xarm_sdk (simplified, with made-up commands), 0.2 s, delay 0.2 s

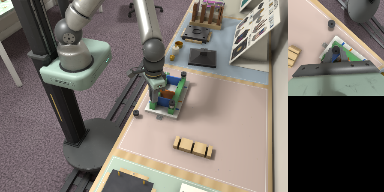R 463 -113 78, 0 0 -100, -66 75 0, 23. Camera 661 -758 754, -25 66 -71, 94 33 -2
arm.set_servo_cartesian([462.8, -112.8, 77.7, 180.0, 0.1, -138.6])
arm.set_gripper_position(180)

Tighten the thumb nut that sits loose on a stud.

arm.set_servo_cartesian([462.8, -112.7, 77.7, 180.0, 0.1, -155.5])
arm.set_gripper_position(281)
